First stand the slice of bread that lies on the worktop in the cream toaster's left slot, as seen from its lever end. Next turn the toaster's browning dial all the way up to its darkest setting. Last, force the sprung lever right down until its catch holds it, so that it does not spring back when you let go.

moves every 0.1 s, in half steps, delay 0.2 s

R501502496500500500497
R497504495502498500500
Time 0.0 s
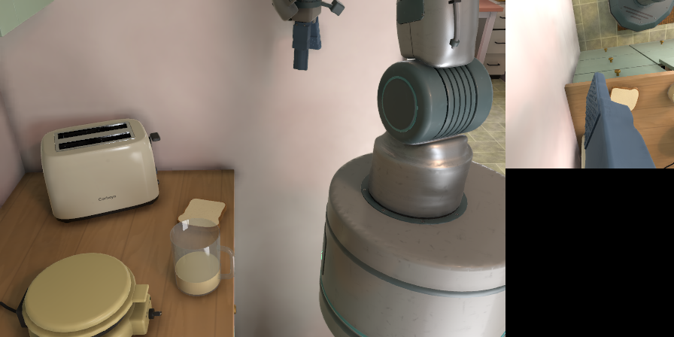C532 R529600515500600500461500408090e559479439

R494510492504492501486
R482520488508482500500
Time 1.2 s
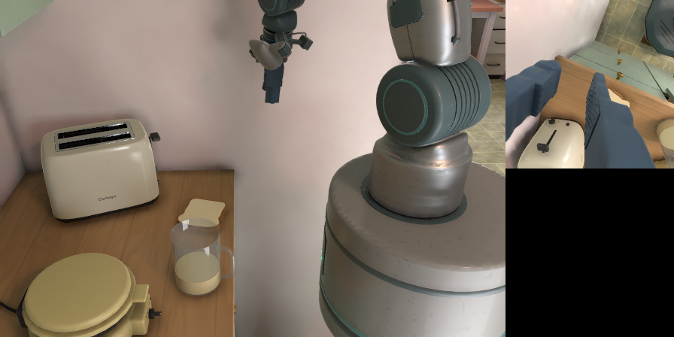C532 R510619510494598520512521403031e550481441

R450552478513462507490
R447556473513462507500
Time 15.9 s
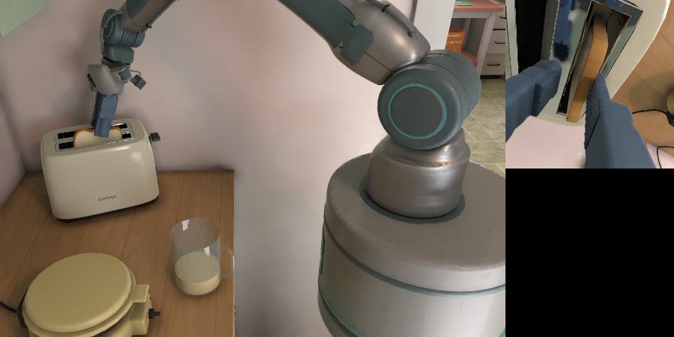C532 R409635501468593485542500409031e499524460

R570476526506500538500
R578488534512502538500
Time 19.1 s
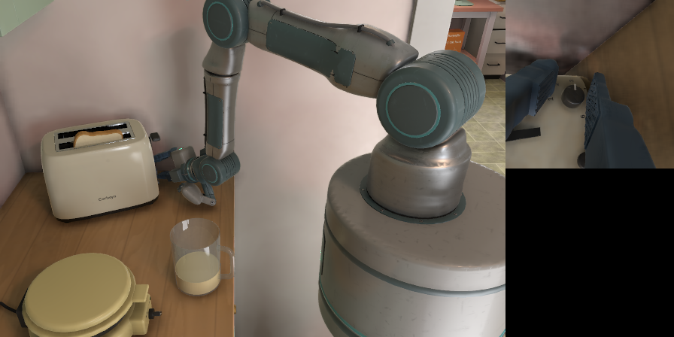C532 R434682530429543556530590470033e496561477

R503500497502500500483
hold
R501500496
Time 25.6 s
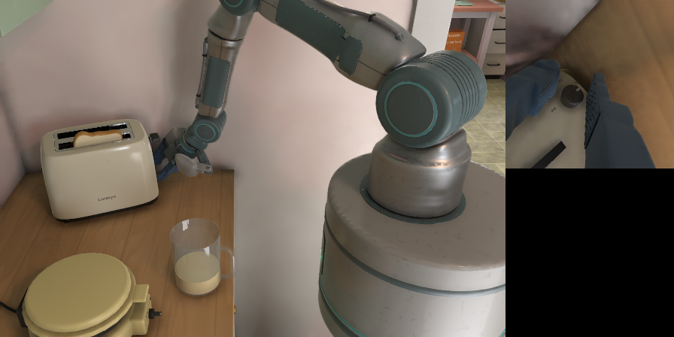C532 R435683528439575528545560434031e502547479

R499498504542502516500
R499498504540500515500
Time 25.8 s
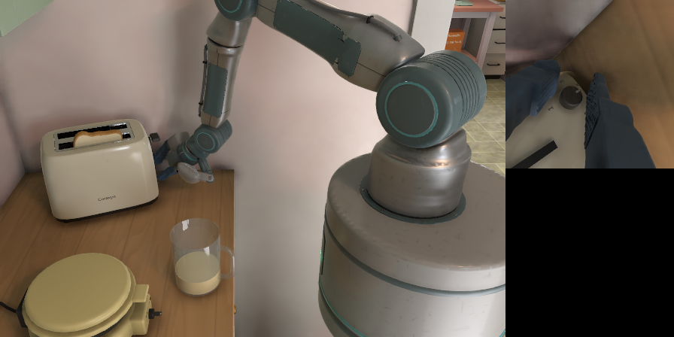C532 R435683529436567537541571442031e501549478

R499498504536500512500
R498498502526500510500
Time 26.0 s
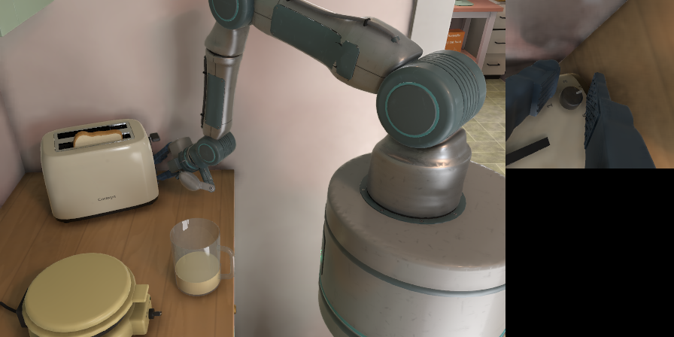C532 R434683529433558546537580453031e498553478

R496496499517500508485
R498496498509500504500
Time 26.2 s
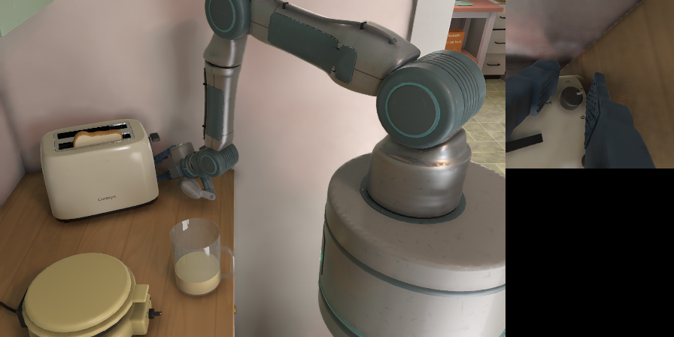C532 R434683530430549553533587463031e497558477

hold
R501500496494500499500
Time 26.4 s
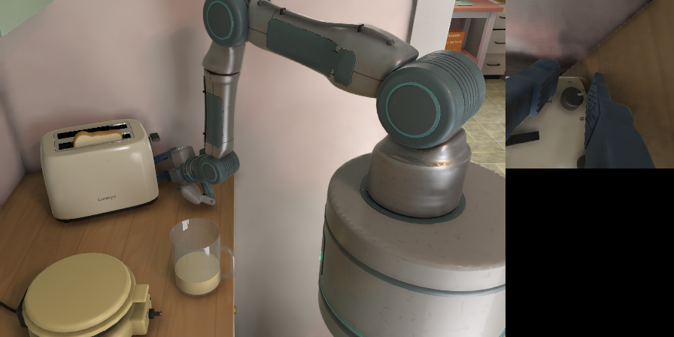C532 R434683530429543556531590469031e496561477

R501502494487500495500
R502504492478500491500
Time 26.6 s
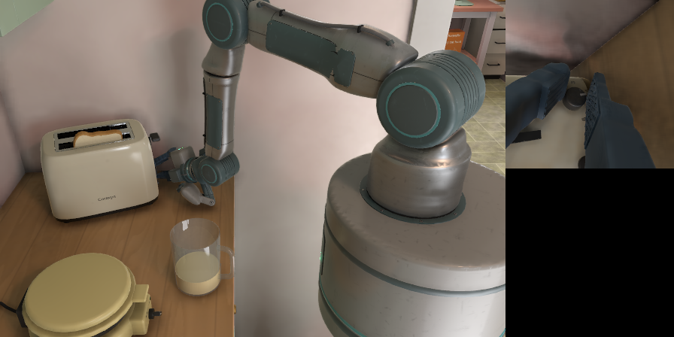C532 R434682530429542556530591471022e496562477

R502504492470500489492
R502504490462500485500
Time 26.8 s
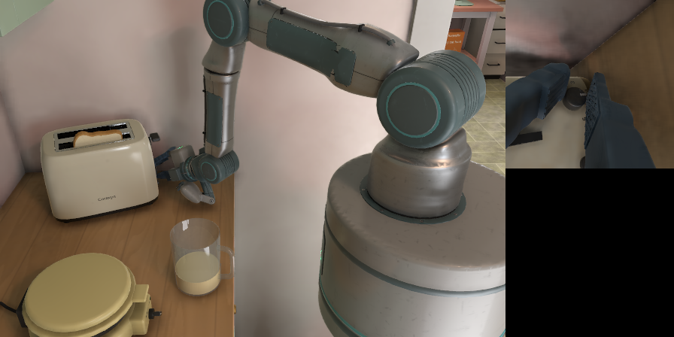C532 R434682530429545555532589467022e496560477

R503504488460500485500
R501502488462500485500
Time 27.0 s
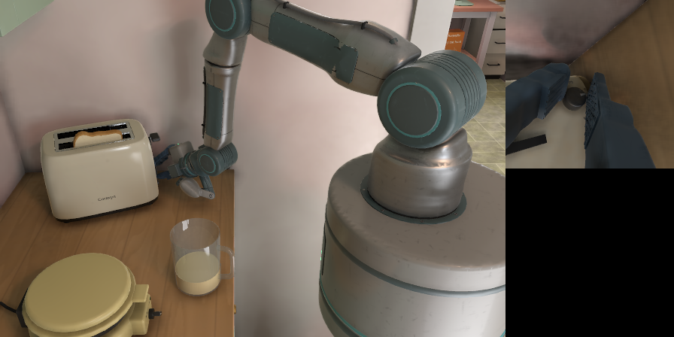C532 R434682530431553550535584458021e498556477

R501502486462500485500
R502502484464498486500
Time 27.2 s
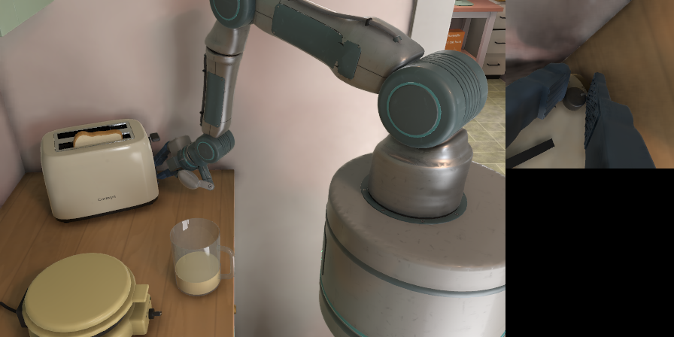C532 R434683529435563541539575447021e499551478

R502502482468498487500
R503502480474498490500
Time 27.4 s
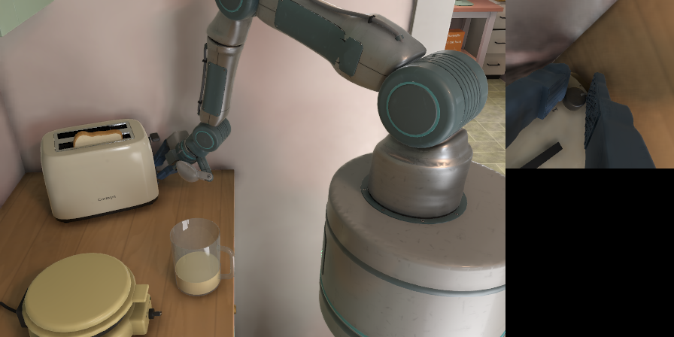C532 R434683529438572532542565437021e501548478

R502502482478498491504
R504502484485498493510
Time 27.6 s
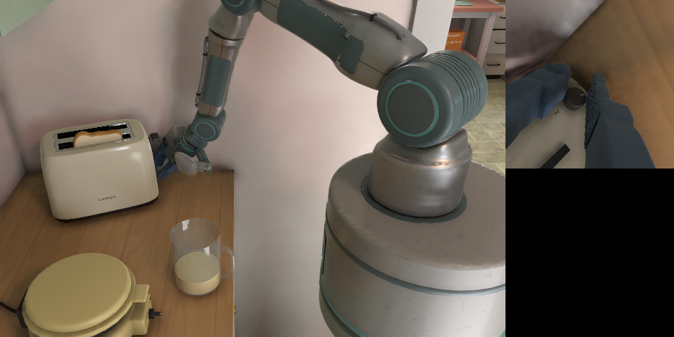C532 R435683528442578523545555430021e503546479

hold
hold
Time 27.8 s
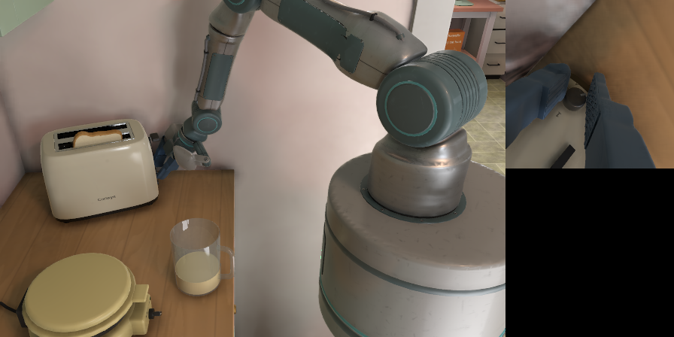C532 R435683528444581517547547425021e504545480

R505502489
hold
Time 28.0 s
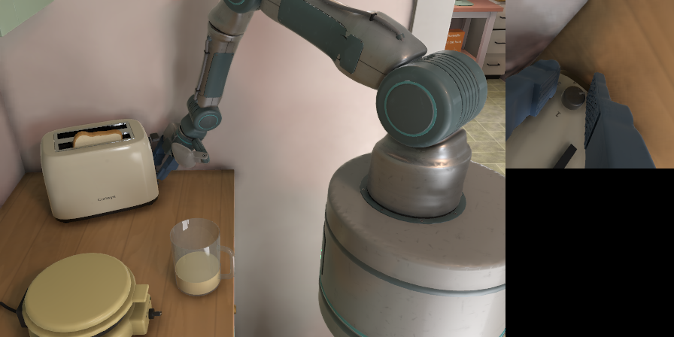C532 R435683527446583514548544424031e504545480

hold
hold
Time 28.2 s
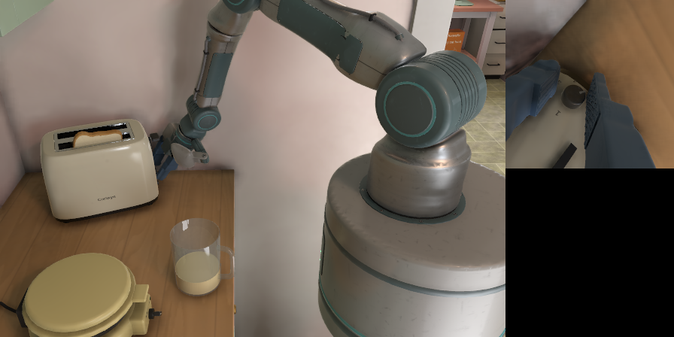C532 R435683527446583514548544424031e504546480

hold
hold
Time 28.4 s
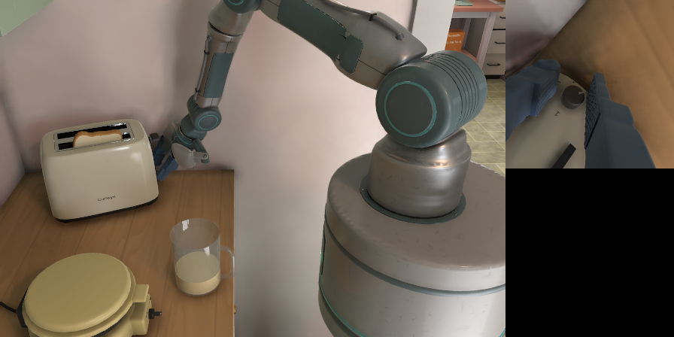C532 R435683527446583514548544424031e504545480

hold
R505502489502500502500
R505502487507500506500
R505502489515500507500
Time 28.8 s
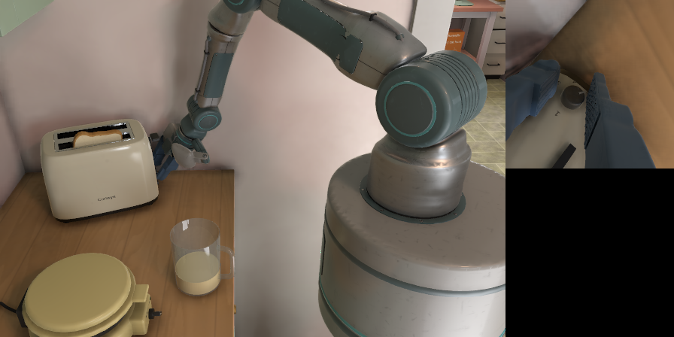C532 R435683527446583514548544424031e504546480

R503502495526500510500
R500502502534502512500
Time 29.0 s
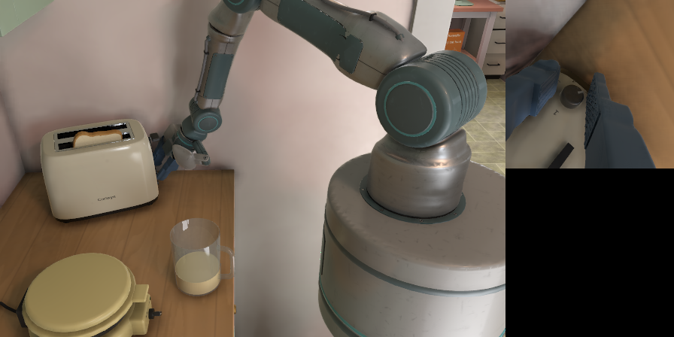C532 R435683527444581516547547426031e504545480

R502502502538502515500
R501502504540500515500
